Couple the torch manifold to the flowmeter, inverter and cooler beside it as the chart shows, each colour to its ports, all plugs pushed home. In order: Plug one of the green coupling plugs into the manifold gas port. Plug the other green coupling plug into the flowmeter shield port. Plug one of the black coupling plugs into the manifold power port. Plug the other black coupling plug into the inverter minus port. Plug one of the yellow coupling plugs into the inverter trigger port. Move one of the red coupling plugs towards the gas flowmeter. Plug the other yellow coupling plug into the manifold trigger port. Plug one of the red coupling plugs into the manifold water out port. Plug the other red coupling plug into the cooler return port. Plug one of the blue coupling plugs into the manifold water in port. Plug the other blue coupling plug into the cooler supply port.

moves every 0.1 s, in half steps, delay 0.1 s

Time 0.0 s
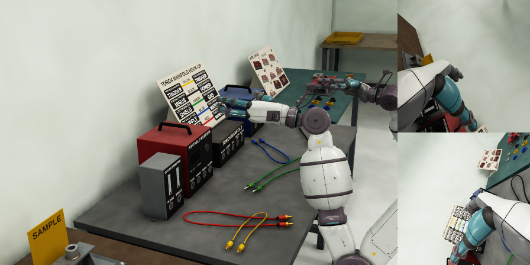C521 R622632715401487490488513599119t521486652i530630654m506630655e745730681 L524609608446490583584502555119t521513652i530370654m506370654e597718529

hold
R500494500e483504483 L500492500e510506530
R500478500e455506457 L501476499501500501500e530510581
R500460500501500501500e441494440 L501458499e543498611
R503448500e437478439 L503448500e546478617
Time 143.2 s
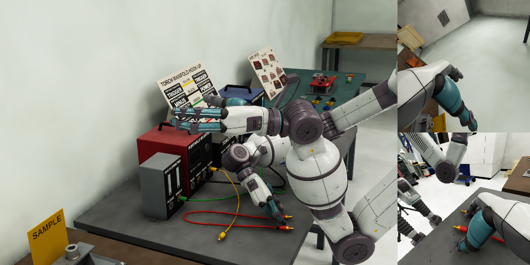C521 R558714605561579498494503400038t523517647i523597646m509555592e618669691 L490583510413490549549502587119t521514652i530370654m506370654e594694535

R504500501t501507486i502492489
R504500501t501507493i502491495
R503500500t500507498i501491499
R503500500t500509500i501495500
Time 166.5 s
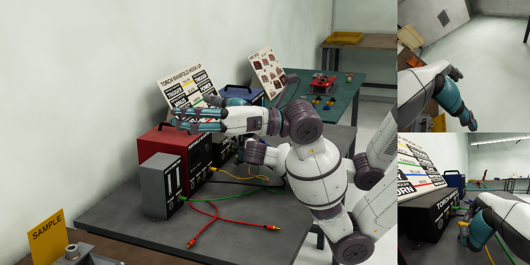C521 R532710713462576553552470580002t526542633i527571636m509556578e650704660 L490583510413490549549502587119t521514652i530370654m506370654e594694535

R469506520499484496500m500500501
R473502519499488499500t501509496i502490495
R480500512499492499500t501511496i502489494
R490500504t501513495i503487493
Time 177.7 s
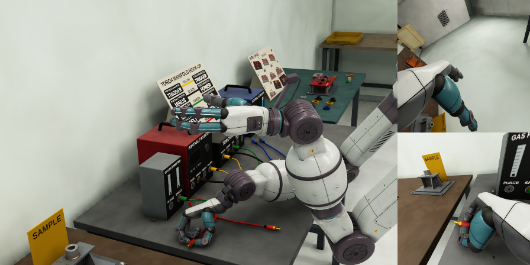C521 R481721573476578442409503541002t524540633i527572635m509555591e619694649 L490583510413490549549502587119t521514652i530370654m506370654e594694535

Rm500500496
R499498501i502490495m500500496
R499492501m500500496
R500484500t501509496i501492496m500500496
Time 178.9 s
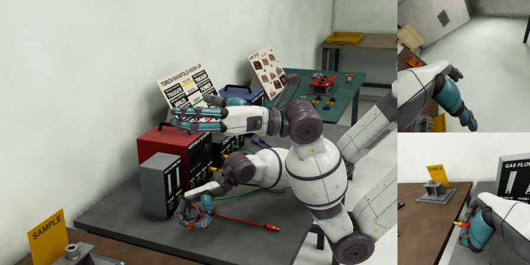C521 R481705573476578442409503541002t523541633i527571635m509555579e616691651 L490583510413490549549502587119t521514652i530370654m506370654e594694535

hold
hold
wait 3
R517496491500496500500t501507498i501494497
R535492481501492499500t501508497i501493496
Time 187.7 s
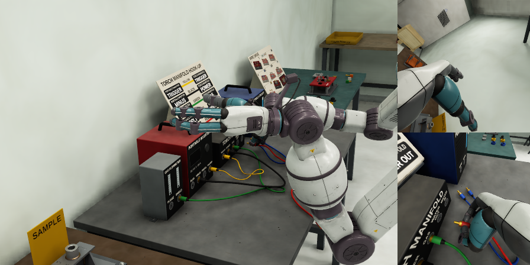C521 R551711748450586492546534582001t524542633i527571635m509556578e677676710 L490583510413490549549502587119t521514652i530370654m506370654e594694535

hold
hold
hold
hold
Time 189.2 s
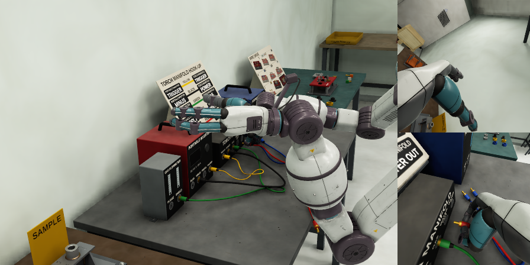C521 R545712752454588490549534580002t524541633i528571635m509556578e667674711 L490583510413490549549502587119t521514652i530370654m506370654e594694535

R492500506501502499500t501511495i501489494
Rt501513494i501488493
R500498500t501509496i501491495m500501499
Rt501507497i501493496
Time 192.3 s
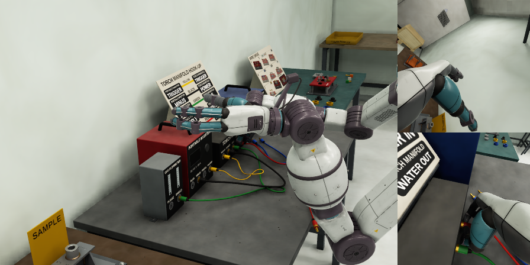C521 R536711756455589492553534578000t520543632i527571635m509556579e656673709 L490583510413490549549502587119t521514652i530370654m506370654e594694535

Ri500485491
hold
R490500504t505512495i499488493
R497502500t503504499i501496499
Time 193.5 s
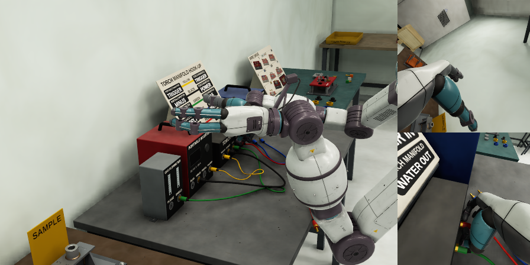C521 R537711756455589492552534578007t521538632i532576635m509555580e657672710 L490583510413490549549502587119t521514652i530370654m506370654e594694535

R539458485513504510500t502500500i496501500m500500507
R556460471519508512500t501502500i497499500m500500506
R566462461522508515500m500499505e589508505
R561472459519506515500i499500500e584506503
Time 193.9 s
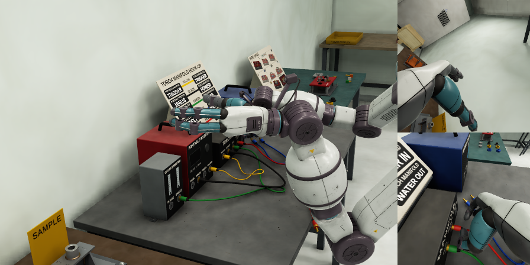C521 R545702754449586501553530579014t524534633i527582635m509555590e668673712 L490583511413490549549502587119t521514652i530370654m506370654e594694535

R547482465514504511500e564506497
R527492481m500500501
hold
hold
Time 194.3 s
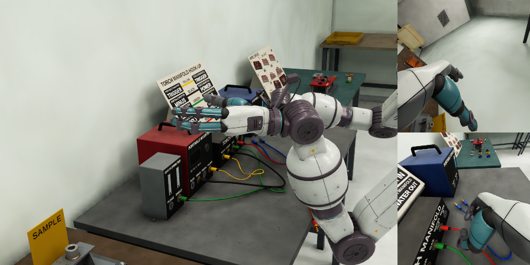C521 R556697747443581512554526580013t524535633i526582635m509554592e683674712 L490583510413490549549502587119t521514652i530370654m506370654e594694535

hold
hold
B497497501
B491492502
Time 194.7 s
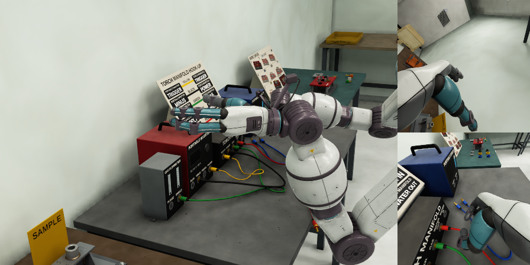C521 R555697747443581512554526580013t524535633i526582635m509554593e682674712 L490583511413490549549502587119t521514652i530370654m506370654e594694535

B485486504
B479480505
B474474506
B470470507
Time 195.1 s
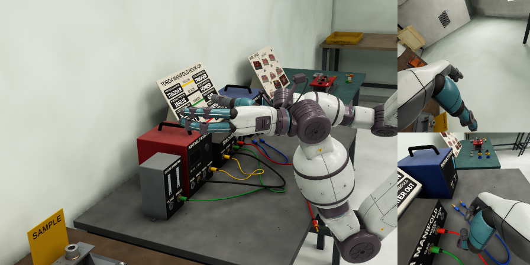C521 R560697750443581512553525581013t524535633i526582635m509554593e687674716 L496583512413490548548502588119t521514652i530370654m506370654e601694538

R501500501 B467468508
B464466509
B463465509
B463465509
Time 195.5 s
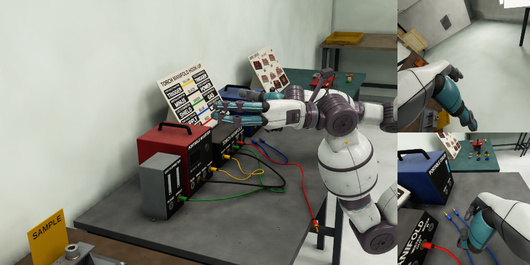C521 R574697759443581510551526582013t524535633i526582635m509554593e704674730 L518583520412490546546502589119t521514652i530370654m506370654e624694550

B464465509
B466467509
B470470508
B474474506
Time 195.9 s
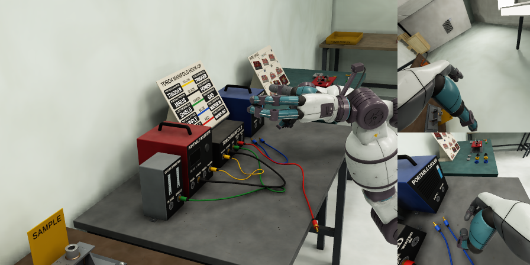C521 R588697768442581508548526584013t524535633i526582635m509554593e718674742 L538583528410490543543502590119t521514652i530370654m506370654e641694560

B478479505
B483485504
B489490503
hold
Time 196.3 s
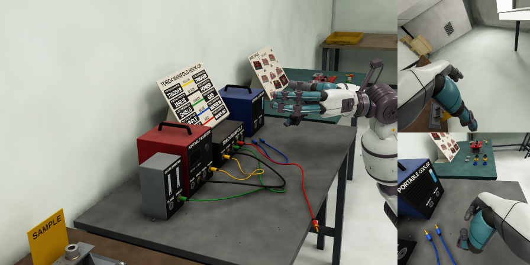C521 R595697773442581507547526584013t524535633i526582635m509554593e724674748 L549583532410490542542502591119t521514652i530370654m506370654e651694565

hold
hold
hold
hold
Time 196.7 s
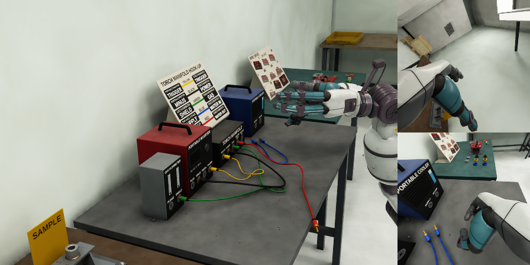C521 R595697773442581507547526584013t524535633i526582635m509554593e724674748 L548583532410490542542502591119t521514652i530370654m506370654e651694565

hold
hold
hold
hold
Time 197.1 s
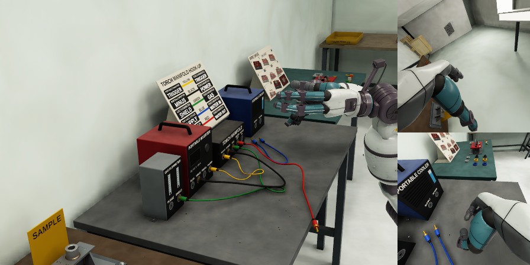C521 R595697773442581507547526584013t524535633i526582635m509554593e724674748 L549583532410490542542502591119t521514652i530370654m506370654e651694565

hold
R501496484503492497500t500499500i500501500
R501492467504484496500
R499490449507476493500
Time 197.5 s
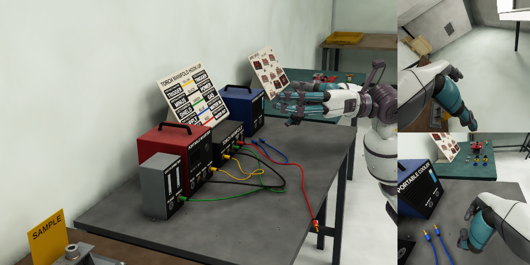C521 R595697771443582506544524587013t524534633i526582635m509554593e725673749 L549583532410490542542502591119t521514652i530370654m506370654e651694565

R500488434511470491500e510482515
R500486425511466491500e510478518
R500486422511464491500e507482515
R498488421513464493500e504484513
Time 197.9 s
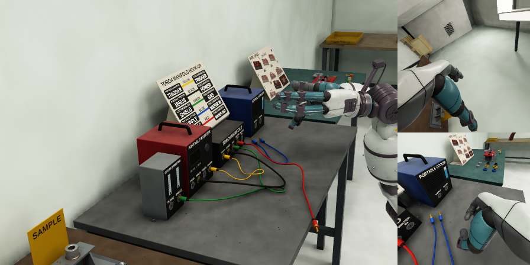C521 R595694756447585500524514596014t524534633i526583635m509554593e727670752 L549583532410490542542502591119t521514652i530370654m506370654e651694565

R498488421511466494500e500486511
R497488419513466496500e499488510
R498492418513466496500e496490507
R498492415513466496500e492492506
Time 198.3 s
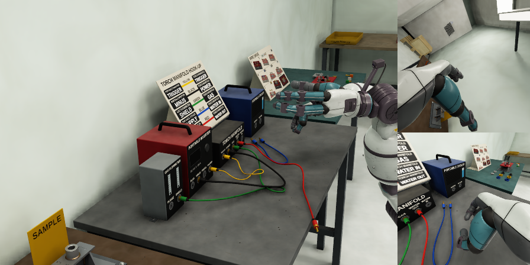C521 R595692738452588497499503600014t524534633i526583635m509554593e726667754 L549583532410490542542502591119t521514652i530370654m506370654e651694565

R497492414514464497500e490494504
R497496414513464498500e490498502
R497494414514466500500e489500497
R497496411514466500500e486504495
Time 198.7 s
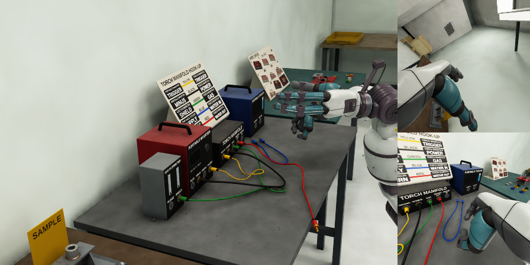C521 R594690722455589495477494597014t524534633i526583635m509554593e724667754 L549583532410490542542502591119t521514652i530370654m506370654e650694565

R498498410513464501500e486506495
R498502410514464503500e487510493
R497498411514466505500e484510490
R497500411514466505500e486510489
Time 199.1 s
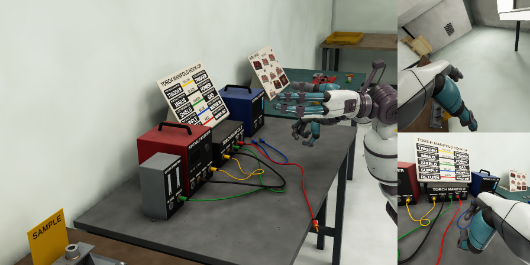C521 R594690702456590494452483586014t524534633i526583635m509554593e720668752 L549583532410490542542502591119t521514652i530370654m506370654e651694565

R498504410511466505500e487514488
R498506410511466505500e487516488
R497506411511464508500e487514488
R497506411513464510500e488514486
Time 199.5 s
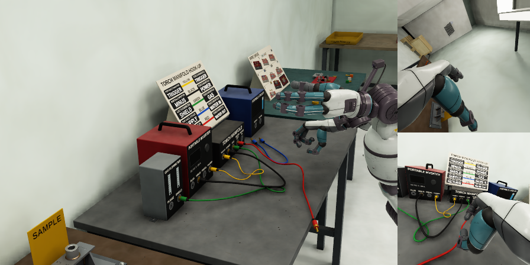C521 R593690680454589493431470566014t524534633i526583635m509554593e715672748 L549583532410490542542502591119t521514652i530370654m506370654e651694565

R498510412510466510500e490514485
R498512412509466511500e490514485
R498514412509466511500e491514486
R498516412510464513500e491512486
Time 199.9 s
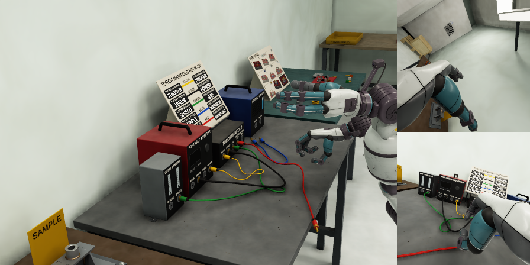C521 R593693660451586489420460544014t524534633i526583635m509554593e712676744 L549583532410490542542502591119t521514652i530370654m506370654e651694565

R498516415509464514500e491510489
R500520417506466514500e493512487
R500520419505466515500e493512487
R500522419505464515500e493508490
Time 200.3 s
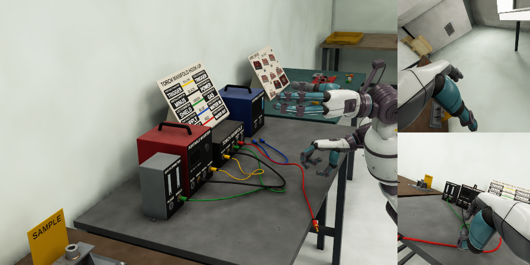C521 R592696643447583483416450522014t524534633i526583635m509554593e710678742 L549583532410490542542502591119t521514652i530370654m506370654e651694565

R501526421503464514500e491510489
R500526425502466516500e493510487
R500530428502466516500
R502530432500468514500
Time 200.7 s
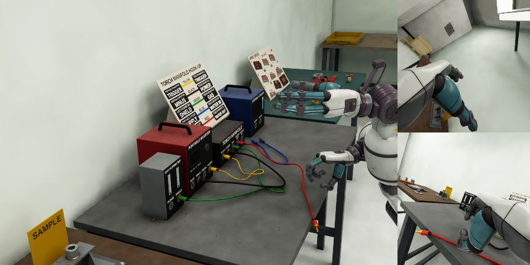C521 R592701623443577471421439495014t524534633i526583635m509554593e707682738 L549583532410490542542502591119t521514652i530370654m506370654e651694565

R502530438499474510500
R503528448497486506500e494522472
R502522460
R502514477
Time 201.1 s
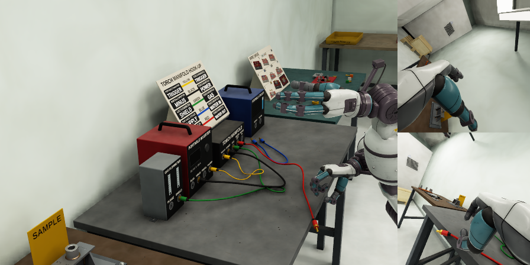C521 R593706611443573463426434484014t524534633i526583635m509554593e706685733 L549583532410490542542502591119t521514652i530370654m506370654e651694565

hold
hold
R499500501
hold
